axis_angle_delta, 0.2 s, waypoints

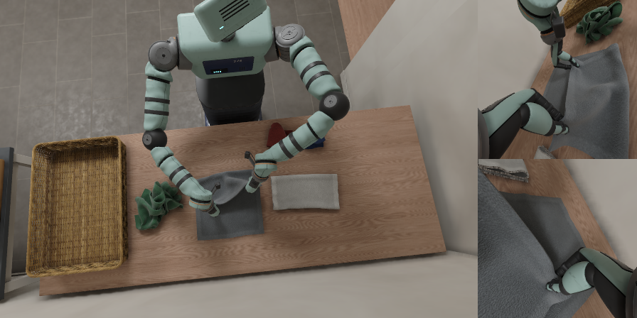R 620 -129 33, -34 -14 -93, 86 36 -36, 0, tips 12 31 106, 15 42 105, 3 41 107. L 558 45 102, -10 7 -99, -83 54 12, 0, tips 11 -29 106, 14 -43 106, 4 -41 106. Base. Camera 659 -4 1186, -20 1 -98, 10 99 -1

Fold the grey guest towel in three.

right position: -0.6 -0.5 1.1; rotation: 0.27 -0.62 -0.73 2.4; thumb: 0.2 1.9 -0.7; index: 0.2 -1.2 -0.5; middle: 0.1 -0.8 -0.4
left position: -0.2 0.0 0.0; rotation: -0.15 -0.09 0.98 1.8; gripper: 0.0; thumb: 0.3 -2.1 -0.7; index: 0.2 1.2 -0.5; middle: 0.0 0.6 -0.3
base: 0.0 0.0 0.0
